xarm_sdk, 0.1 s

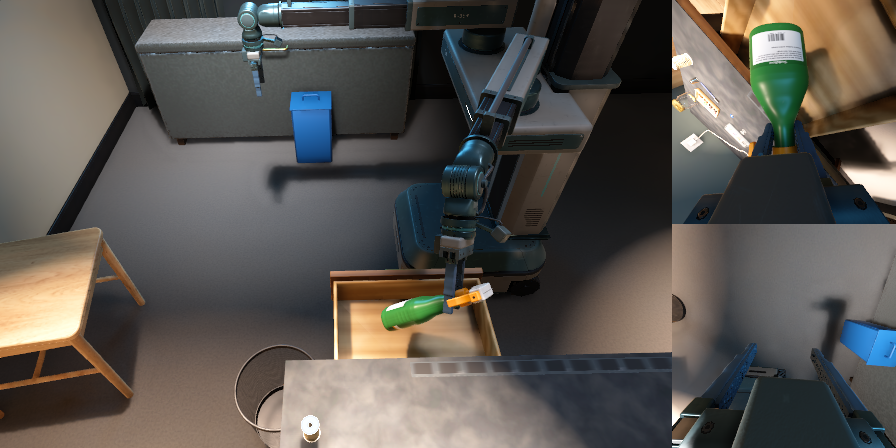R 794 -169 758, 0 0 -100, 0 -100 0, 80. L 313 767 812, 7 63 -77, -57 -61 -55, 28. Camera 528 1228 1551, 1 -68 -73, -100 1 -2
right.set_servo_cartesian([793.7, -168.8, 758.4, 179.9, 0.1, 0.0])
right.set_gripper_position(850)
left.set_servo_cartesian([313.3, 767.2, 812.0, -144.6, 18.3, -30.5])
left.set_gripper_position(298)

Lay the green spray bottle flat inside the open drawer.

right.set_servo_cartesian([793.5, -168.7, 758.6, 180.0, 0.1, 0.0])
left.set_servo_cartesian([316.2, 760.4, 796.0, -149.2, 11.4, -26.6])
left.set_gripper_position(7)
